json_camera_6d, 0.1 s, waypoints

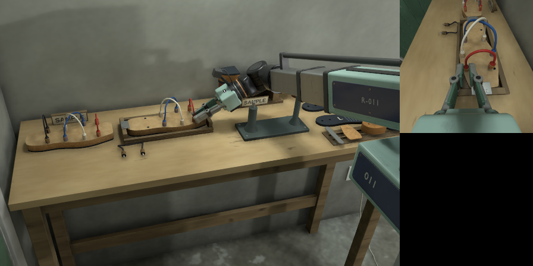R -5 -53 1248, -84 53 9, -26 -55 79, 11. Camera 713, 2 -82 -57
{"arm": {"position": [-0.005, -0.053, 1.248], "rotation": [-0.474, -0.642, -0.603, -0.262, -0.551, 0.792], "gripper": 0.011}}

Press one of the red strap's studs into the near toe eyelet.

{"arm": {"position": [-0.007, -0.048, 1.252], "rotation": [-0.486, -0.638, -0.597, -0.259, -0.548, 0.796], "gripper": 0.005}}
